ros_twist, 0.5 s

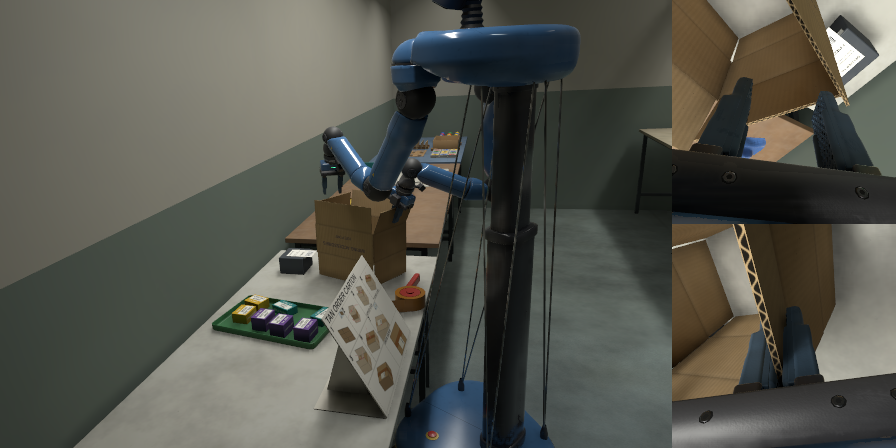R 367 -21 263, 40 -1 -92, -92 2 -40, 7. L 601 74 366, 20 -9 -98, 59 81 5, 50. Base. Camera -817 1428 850, 69 -66 -30, -71 -71 -7

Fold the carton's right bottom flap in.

right_twist: {linear: {x: 0.000, y: 0.000, z: 0.000}, angular: {x: 0.00, y: 0.00, z: 0.00}}
right_gripper: {position: 0.000}
left_twist: {linear: {x: -0.053, y: 0.055, z: -0.016}, angular: {x: -0.16, y: -0.14, z: 1.17}}
left_gripper: {position: 0.050}
cmd_vel: {linear: {x: 0.000, y: 0.000}, angular: {z: 0.000}}
